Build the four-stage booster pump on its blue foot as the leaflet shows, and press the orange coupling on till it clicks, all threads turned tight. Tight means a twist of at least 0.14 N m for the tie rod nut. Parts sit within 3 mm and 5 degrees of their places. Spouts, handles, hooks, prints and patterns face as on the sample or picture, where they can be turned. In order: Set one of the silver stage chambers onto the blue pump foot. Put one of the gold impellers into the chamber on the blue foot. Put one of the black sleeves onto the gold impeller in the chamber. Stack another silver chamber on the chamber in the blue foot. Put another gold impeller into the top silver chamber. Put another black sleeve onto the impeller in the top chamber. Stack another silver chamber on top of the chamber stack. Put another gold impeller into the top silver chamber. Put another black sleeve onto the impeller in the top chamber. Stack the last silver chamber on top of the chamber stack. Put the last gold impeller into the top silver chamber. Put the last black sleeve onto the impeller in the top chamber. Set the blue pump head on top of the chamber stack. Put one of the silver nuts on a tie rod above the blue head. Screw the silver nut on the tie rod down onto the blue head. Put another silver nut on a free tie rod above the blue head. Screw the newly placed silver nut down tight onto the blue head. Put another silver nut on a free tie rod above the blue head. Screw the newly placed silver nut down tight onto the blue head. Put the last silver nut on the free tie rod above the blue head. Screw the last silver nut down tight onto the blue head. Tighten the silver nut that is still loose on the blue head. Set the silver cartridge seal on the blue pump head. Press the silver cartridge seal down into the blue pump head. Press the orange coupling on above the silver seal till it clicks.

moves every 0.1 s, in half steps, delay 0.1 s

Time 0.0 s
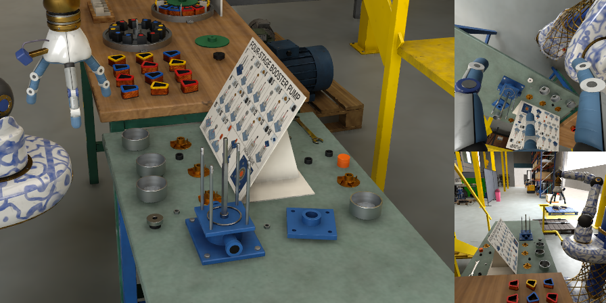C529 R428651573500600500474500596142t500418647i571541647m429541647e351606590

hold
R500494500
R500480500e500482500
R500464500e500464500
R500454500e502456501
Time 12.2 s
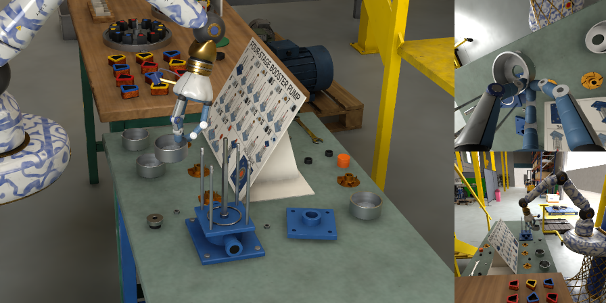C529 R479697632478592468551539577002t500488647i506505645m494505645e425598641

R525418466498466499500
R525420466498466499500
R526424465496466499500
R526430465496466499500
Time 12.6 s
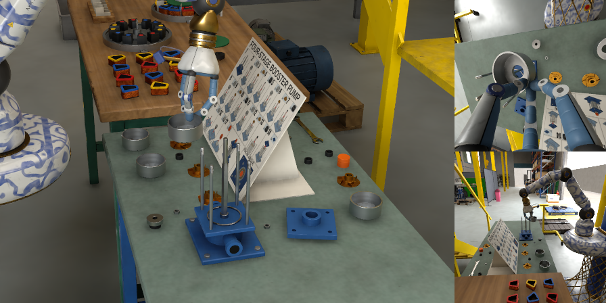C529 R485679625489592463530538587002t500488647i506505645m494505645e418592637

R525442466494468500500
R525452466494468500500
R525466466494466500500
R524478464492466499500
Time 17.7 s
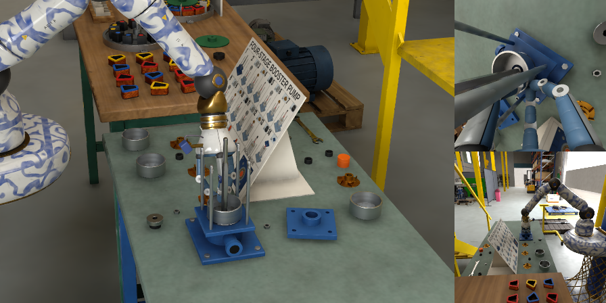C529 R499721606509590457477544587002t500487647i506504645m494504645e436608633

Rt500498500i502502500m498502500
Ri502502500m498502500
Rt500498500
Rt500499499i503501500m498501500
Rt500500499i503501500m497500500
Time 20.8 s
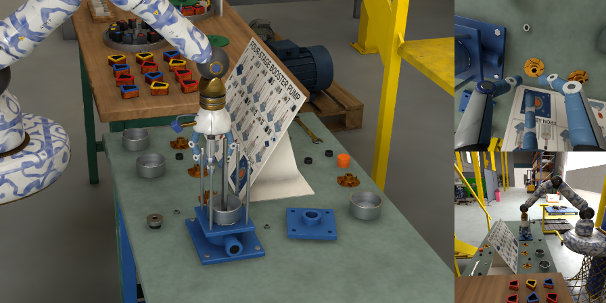C529 R495720636500600497506503600032t500476646i521512647m479512647e433605629

R497530501
R498514499
R500504500
hold
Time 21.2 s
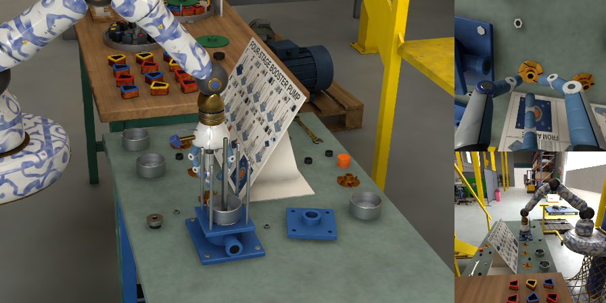C529 R495728637500600500507500600032t500476646i521512647m479512647e436609628

hold
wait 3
R500510500502496501500
R500522500502494501500
R500532500500494500500
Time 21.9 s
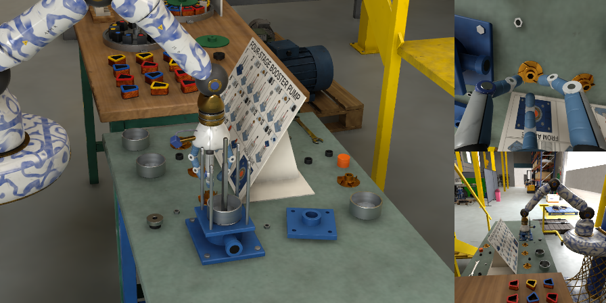C529 R495729637500600500506500600032t500476646i521512647m479512647e437610628

R500536500500494500500
R500530500500496500500
R500520500
hold
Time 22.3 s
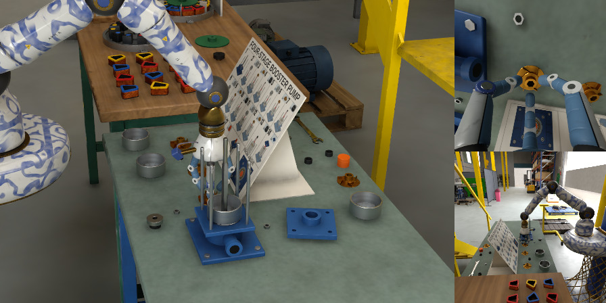C529 R495736637500600500502500600032t500476646i521512647m479512647e440614627

R500502500
hold
hold
Rt500505500i495497500m505498500
hold
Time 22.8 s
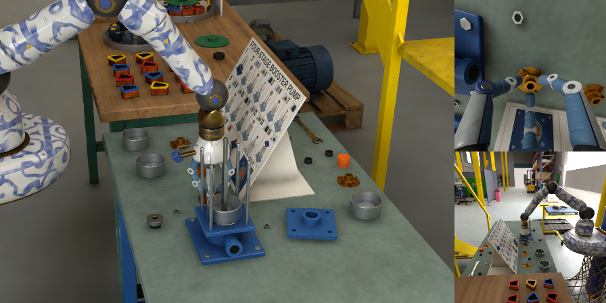C529 R495737637500600500502500600032t500476646i521512647m479512647e440615627

Rt500505500m505497500
Rt500505500i495497500m505497500
Rt500505500i495497500m505497500
Rt500505500i495497500m505497500
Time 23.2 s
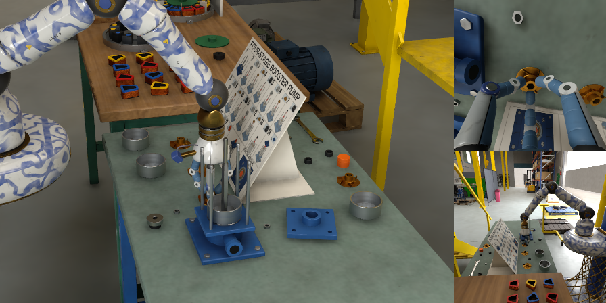C529 R495737637500600500502500600018t500483647i515509647m485509647e440615627

Rt500502499i497498498m503498498
Rt500505497i491495495m508495495
Rt500509495i486492492m513492492
Ri488493493m512493493
R500490500t500507497i490494495m510495495
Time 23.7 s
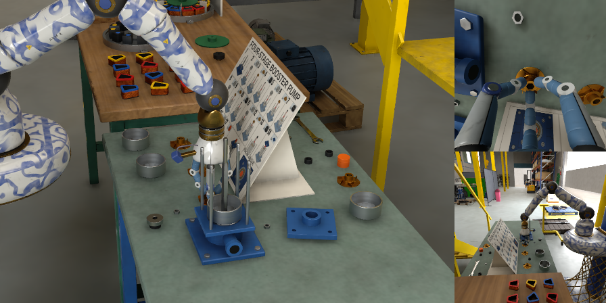C529 R495737637500600500502500600015t500484646i514508647m487507647e440615627

R500476500
R501456496500502500500
R502432488500506500500
R504414476500512500500t500508496i489494494m511494494
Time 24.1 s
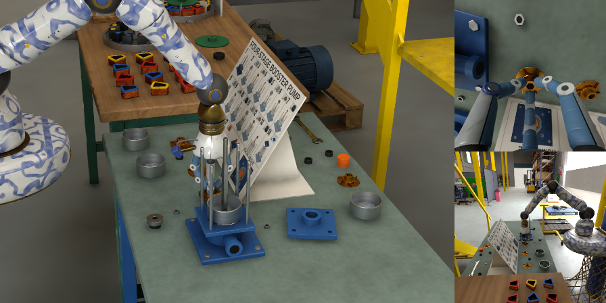C529 R495732637500600500503500600015t500484646i514508647m487507647e438612627

R505406463500520500500t500509495i488493493m512494493
R508404454499524502500t500510495i486492492m514493492
R509406452499524502500
R511406453500524500500m513493493
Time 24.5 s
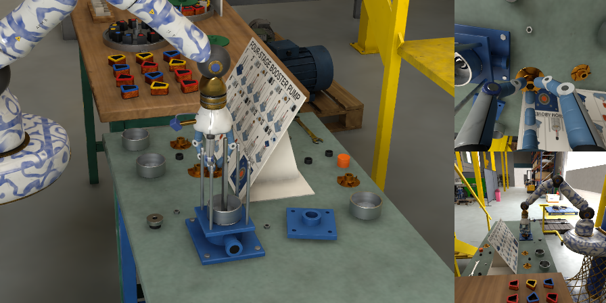C529 R496712629500600500516500599015t500485646i514508647m487507646e430602624

R510406455500524500500
R508404454499524502500
R508404454499524502500
R509406452500526500500
